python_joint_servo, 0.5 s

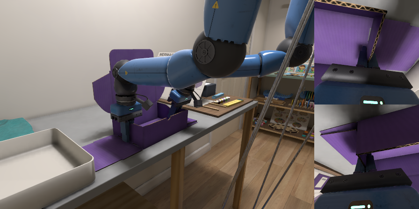R joints -33 -3 88 -15 -65 37, 452 -30 34, 42 0 -91, -1 100 0, 6. L joints -1 3 82 0 -85 1, 448 207 15, 0 0 -100, 0 100 0, 7. Torso joints 820. Base. Camera -54 569 311, 68 -68 -28, -71 -71 0
right.servo_j([-0.584, -0.044, 1.530, -0.256, -1.127, 0.645])
right.gripper.move(0.006)
left.servo_j([-0.024, 0.054, 1.425, -0.003, -1.478, 0.025])
left.gripper.move(0.007)
torso.move(0.820)
base.move(0.000, 0.000, 0.000)

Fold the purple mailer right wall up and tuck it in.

right.servo_j([-0.481, 0.006, 1.757, -0.081, -1.533, 0.473])
right.gripper.move(0.000)
left.servo_j([-0.023, 0.056, 1.400, -0.002, -1.459, 0.024])
left.gripper.move(0.000)
base.move(0.000, 0.000, -0.001)
